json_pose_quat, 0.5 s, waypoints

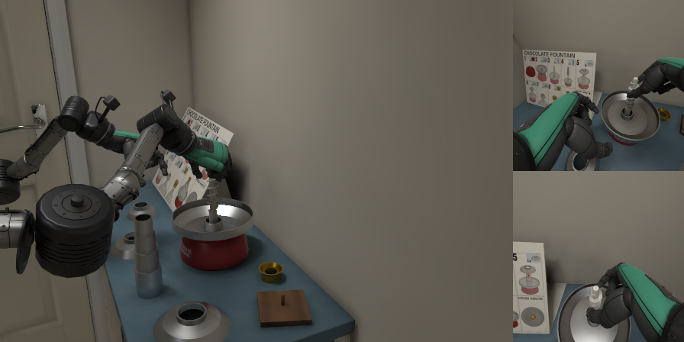R 672 69 218, 20 51 -84, 94 -34 1, 27, tips 15 18 124, 15 76 126, 6 44 72, -10 40 63, -21 39 58. L 551 140 210, 29 -43 -85, -85 -53 -1, 41, tips 15 -8 125, 15 -85 126, 6 -44 74, -10 -40 66, -22 -39 59. Base. Camera 302 -835 567, 45 83 -33, 88 -48 0
{"right": {"position": [0.672, 0.069, 0.218], "rotation": [0.160, -0.783, -0.552, -0.238], "gripper": 0.027, "thumb": [0.015, 0.018, 0.124], "index": [0.015, 0.076, 0.126], "middle": [0.006, 0.044, 0.072], "ring": [-0.010, 0.040, 0.063], "little": [-0.021, 0.039, 0.058]}, "left": {"position": [0.551, 0.140, 0.210], "rotation": [0.125, 0.842, -0.466, 0.239], "gripper": 0.041, "thumb": [0.015, -0.008, 0.125], "index": [0.015, -0.085, 0.126], "middle": [0.006, -0.044, 0.074], "ring": [-0.010, -0.040, 0.066], "little": [-0.022, -0.039, 0.059]}, "base": [0.000, 0.000, 0.000]}

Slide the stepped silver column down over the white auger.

{"right": {"position": [0.643, 0.013, 0.232], "rotation": [0.170, -0.775, -0.556, -0.247], "gripper": 0.054, "thumb": [0.015, 0.000, 0.124], "index": [0.015, 0.094, 0.126], "middle": [0.006, 0.044, 0.073], "ring": [-0.010, 0.040, 0.066], "little": [-0.021, 0.039, 0.059]}, "left": {"position": [0.532, 0.098, 0.219], "rotation": [0.138, 0.817, -0.509, 0.232], "middle": [0.006, -0.044, 0.073], "ring": [-0.010, -0.040, 0.065], "little": [-0.021, -0.039, 0.059]}}
